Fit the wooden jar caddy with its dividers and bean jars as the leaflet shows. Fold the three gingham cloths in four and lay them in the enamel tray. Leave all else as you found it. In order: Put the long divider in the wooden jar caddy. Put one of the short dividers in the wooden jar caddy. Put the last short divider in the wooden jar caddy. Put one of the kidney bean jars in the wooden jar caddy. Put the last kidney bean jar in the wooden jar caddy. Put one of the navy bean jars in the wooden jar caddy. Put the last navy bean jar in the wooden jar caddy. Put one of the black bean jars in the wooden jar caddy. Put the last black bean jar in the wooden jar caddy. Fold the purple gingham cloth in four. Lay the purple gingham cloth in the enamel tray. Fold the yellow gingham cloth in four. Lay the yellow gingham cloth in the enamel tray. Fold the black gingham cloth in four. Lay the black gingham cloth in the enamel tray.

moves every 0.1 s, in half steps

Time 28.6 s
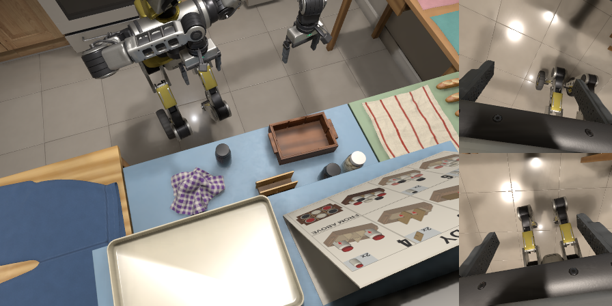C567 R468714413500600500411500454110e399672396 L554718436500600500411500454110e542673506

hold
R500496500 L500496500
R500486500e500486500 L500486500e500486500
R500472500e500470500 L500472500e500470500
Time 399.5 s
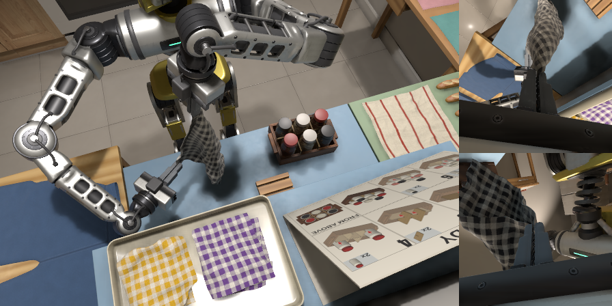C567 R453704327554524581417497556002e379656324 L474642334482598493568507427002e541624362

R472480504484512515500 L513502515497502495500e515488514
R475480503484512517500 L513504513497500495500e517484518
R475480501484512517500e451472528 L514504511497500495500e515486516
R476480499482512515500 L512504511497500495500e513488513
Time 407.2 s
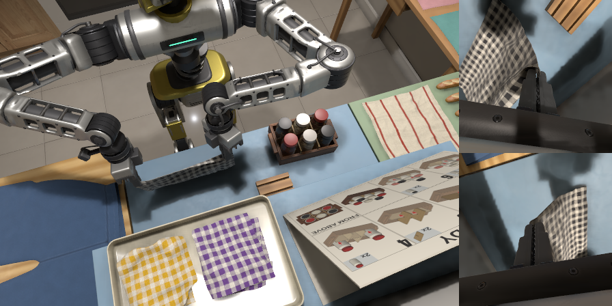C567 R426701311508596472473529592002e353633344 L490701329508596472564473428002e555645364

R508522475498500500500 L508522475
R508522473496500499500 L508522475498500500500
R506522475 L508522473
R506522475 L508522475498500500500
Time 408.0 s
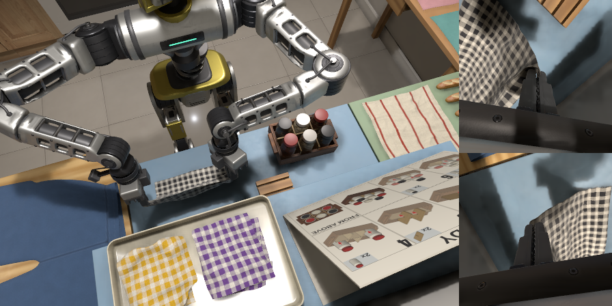C567 R430711299509594468474533591002e359636337 L493711317509595469564470429002e554651363

R506524475 L508522473498500500500
R508522475498500500500 L508522475496500499500
R508522475 L508522475
R508522475496500499500 L508522475498500500500
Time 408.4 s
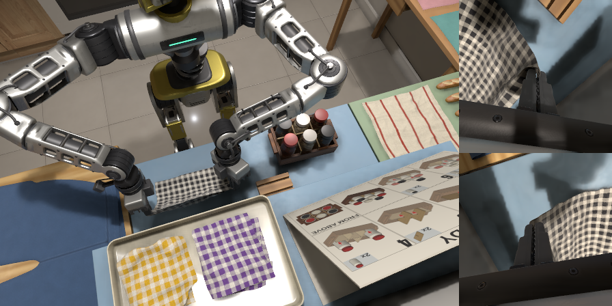C567 R431716293509594467474534590002e362638334 L495716311510594468564469429002e553654362

R508522473 L508522475
R508522475 L508522475498500500500
R506522475498500500500 L508524475496500499500
R506522475496500499500 L508524475
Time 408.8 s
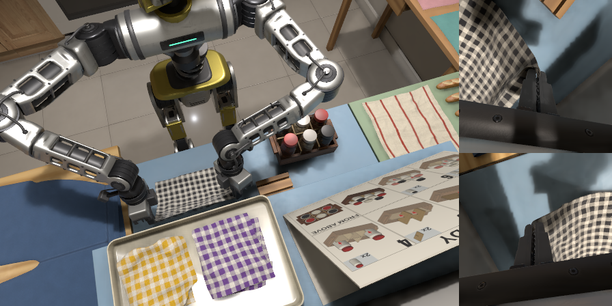C567 R433721288509594466474535590002e366641331 L496721306510593466564467430002e552657362

R508522473e519504488 L508522475498500500500
R508522475 L508522475498500500500
R507520477498500498500 L508520475
R507518479 L507516479498500500500
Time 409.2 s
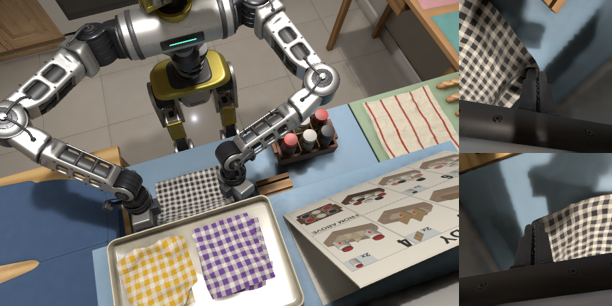C567 R435726282510593465474537589002e370643329 L498726300510593465564467430002e550660361

R504512482498500500500 L503512484
R503508488 L502510490498500500500
R501504496498500500500 L503506495
hold
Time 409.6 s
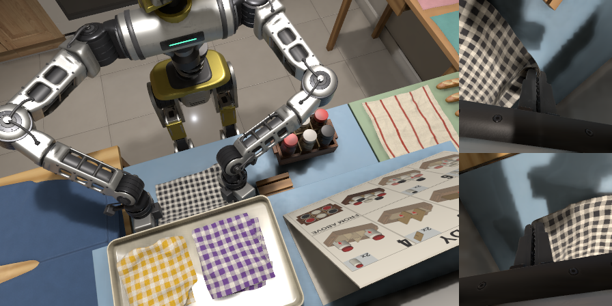C567 R435728280510593464474538589002e371644328 L498728298510593464563466431002e549661360

R500500500
hold
R500500500 L500498502
R499494504 L499494506
R496488509 L496488509
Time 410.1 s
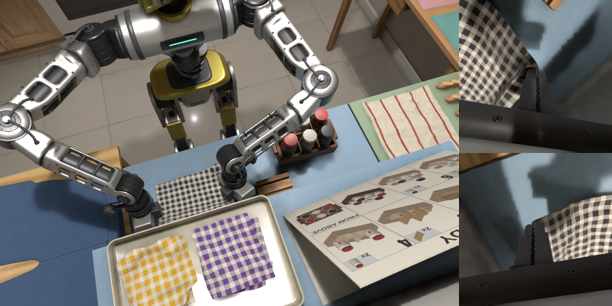C567 R435727281510593464474538589002e371644328 L498727299510593464563466431002e549661360

R494480517502500500500 L494480517502500500500e504484501
R493474523 L495472523e506476501
R494468527502500500500 L494468529502500500500
R491466531503502503500 L491466531504500501500
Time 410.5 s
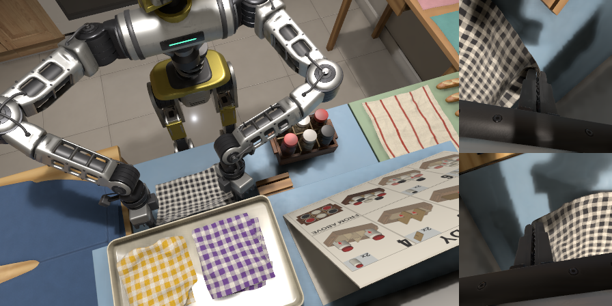C567 R434721286510593465474536589002e367641330 L497721305510593465564467430002e551656361

R491464531 L491464531
R491466531502500500500 L491466531502498500500
R491466531 L491466531504498501500
R492466529504500501500 L491464531
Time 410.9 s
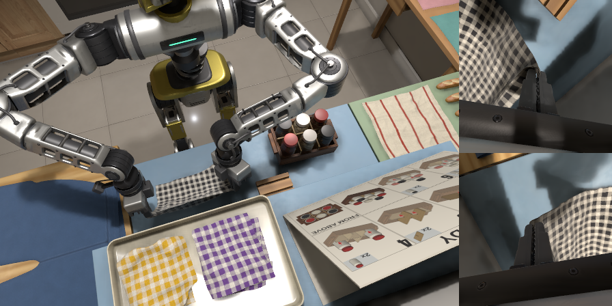C567 R432713293509594467474535590002e363638334 L495713311509594467564469430002e553652362

R492466529 L491464531
R491464531504500501500e482482518 L491466531502500500500
R491464531e486480517 L491466531504500501500
R491466531 L491466531
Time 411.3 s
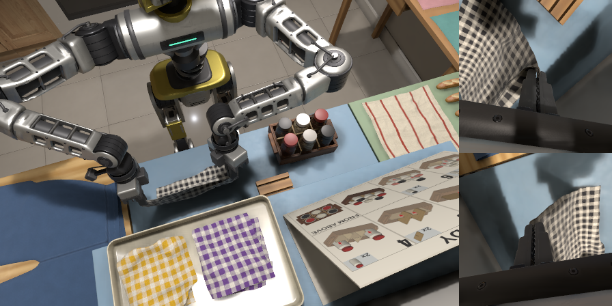C567 R430705300509595469474533591002e359635338 L493705318509595469565471430002e554648363

R491466531502500500500 L491466531504500499500
R491466531504500501500 L491464531
R491466531 L489466530502500500500
R491466531502500502500 L491466531502500500500
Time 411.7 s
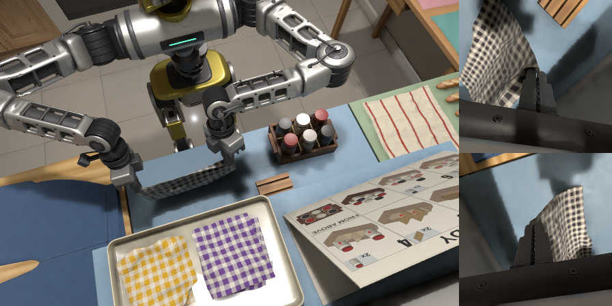C567 R428697307509595470474531591002e355633342 L491697325509595470564472429002e554644364

R491466531503500503500 L491466531504500501500
R491466531 L491466531
R491466531502502500500 L491466531502500500500
R491466531502502500500 L489466532504500501500
